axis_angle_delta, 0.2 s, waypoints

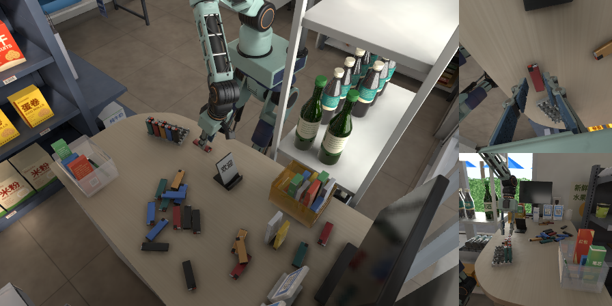R 445 180 50, 4 -31 -95, 99 16 -1, 34. Base. Camera 874 769 866, -43 -47 -77, -74 67 0

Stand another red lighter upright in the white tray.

position: -0.2 1.0 -0.7; rotation: -0.97 -0.24 0.03 6.6
base: 0.0 0.0 0.0
